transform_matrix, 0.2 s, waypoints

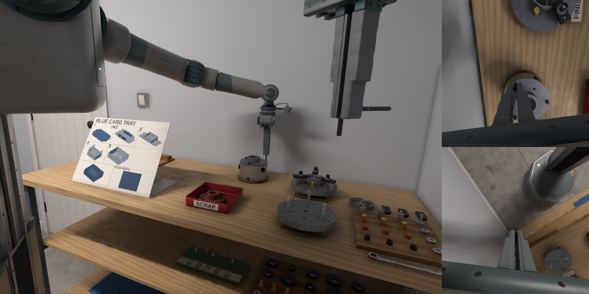R 426 -359 370, 0 0 -100, -6 100 0, 4. L 756 362 126, 0 0 -100, -63 -77 0, 9. Base. Camera 167 -599 390, 35 91 -21, 93 -36 1
right matrix: -0.998 -0.064 -0.003 0.426 -0.064 0.998 -0.002 -0.359 0.003 -0.002 -1.000 0.370; gripper: 0.004
left matrix: 0.773 -0.635 0.001 0.756 -0.635 -0.773 0.000 0.362 0.001 -0.001 -1.000 0.126; gripper: 0.009
base: 0.000 0.000 0.000

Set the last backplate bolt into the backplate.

right matrix: -0.998 -0.064 -0.003 0.426 -0.064 0.998 -0.003 -0.359 0.003 -0.003 -1.000 0.371; gripper: 0.000
left matrix: 0.773 -0.635 0.001 0.755 -0.635 -0.773 0.000 0.362 0.001 -0.001 -1.000 0.126; gripper: 0.000
